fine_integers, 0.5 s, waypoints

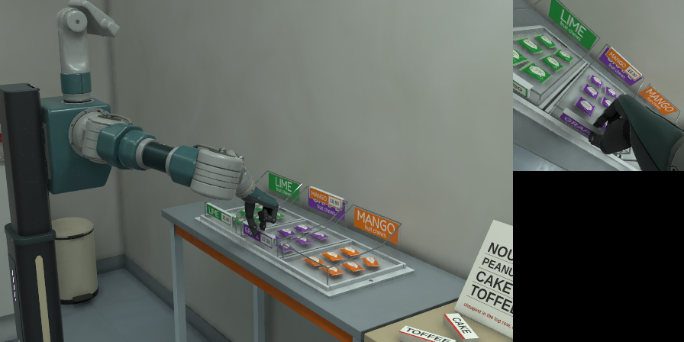R 466 -206 56, -1 0 -100, 100 1 -1, 2, tips 15 31 125, 17 53 126, 6 44 68, -10 41 61, -21 40 55. Base. Camera -481 -1747 713, 50 82 -26, 85 -52 -1
46601,-20629,5569,-22112,-22286,83,223,1540,3125,12520,1667,5319,12613,642,4379,6847,-989,4058,6080,-2140,4030,5508,0,0,0

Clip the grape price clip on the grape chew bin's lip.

46600,-20622,5520,-22109,-22285,72,1472,1526,2293,12488,1490,6714,12630,640,4377,7144,-988,4068,6284,-2124,4031,5635,-41,-93,-3
